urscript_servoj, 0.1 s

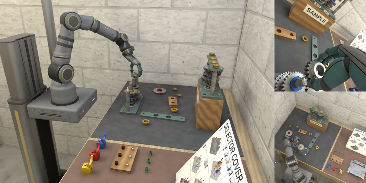R joints -65 13 -19 108 -38 60 101, 407 225 1012, 0 0 -100, 81 -58 0, 41, tips 12 13 104, 20 66 105, 5 67 105. Torso joints 555. Base. Camera 669 -1031 1478, -18 89 -41, 98 20 0
servoj([-1.1291, 0.2200, -0.3351, 1.8811, -0.6664, 1.0532, 1.7702])
rq_move(124)
set_thumb([0.012, 0.013, 0.104])
set_index([0.020, 0.066, 0.105])
set_middle([0.005, 0.067, 0.105])
set_torso([0.555])
set_base([0.000, 0.000, 0.0000])

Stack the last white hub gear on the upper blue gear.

servoj([-1.1541, 0.2079, -0.3174, 1.8831, -0.6560, 1.0985, 1.8011])
rq_move(172)
set_thumb([0.014, 0.043, 0.096])
set_index([0.018, 0.050, 0.101])
set_middle([0.005, 0.052, 0.101])
